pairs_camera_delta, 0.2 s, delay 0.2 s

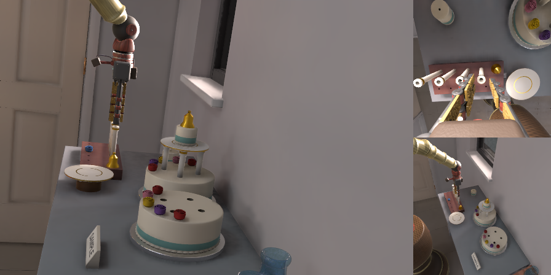R -288 -67 1557, -14 97 22, 21 24 -95, 35. Base. Camera 509, 15 -96 -22

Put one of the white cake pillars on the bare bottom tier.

position x=-3 y=+26 z=+8 | base forward=+0 left=+0 turn_left=+0.0
